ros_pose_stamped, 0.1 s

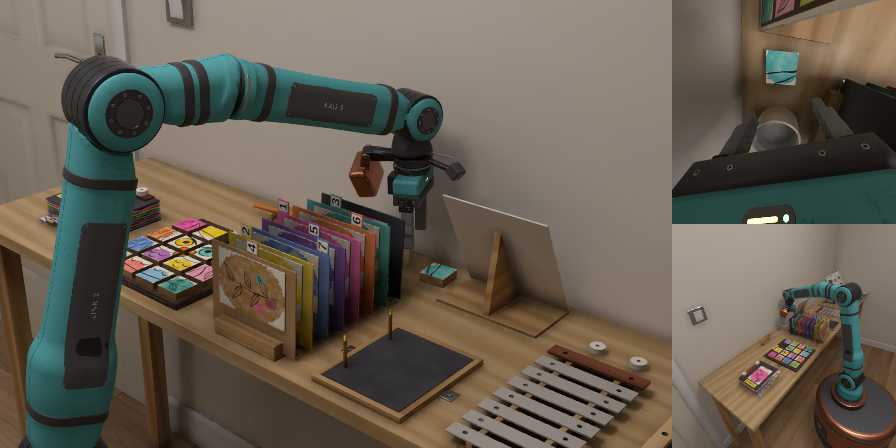R 671 -299 86, 2 -5 -100, -98 -20 -1, 77. Camera -798 -1003 817, 79 47 -40, 51 -86 0
pose: {position: {x: 0.6710, y: -0.2989, z: 0.0856}, orientation: {x: 0.774, y: -0.633, z: 0.022, w: 0.011}}
gripper: {position: 0.0769}

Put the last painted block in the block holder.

pose: {position: {x: 0.6731, y: -0.3464, z: 0.0512}, orientation: {x: 0.725, y: -0.688, z: 0.010, w: 0.009}}
